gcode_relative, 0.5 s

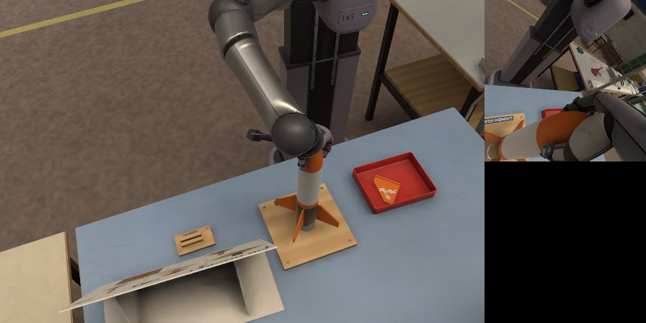R 486 -232 1063, 0 -1 -100, -69 72 -1, 42, tips 13 11 105, 18 65 105, 3 66 105, -11 59 102. Base. Camera 994 -426 1780, -60 6 -80, 21 97 -8

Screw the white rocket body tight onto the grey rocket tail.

G91 G1 X0.0 Y2.0 Z-0.3 A0.2 B0.0 C-58.3 S26.5
M100 (thumb) 0.6 7.8 -4.0
M100 (index) -0.1 -4.8 -1.9
M100 (middle) 0.1 -2.1 -0.4
M100 (ring) 0.7 -1.3 -0.4
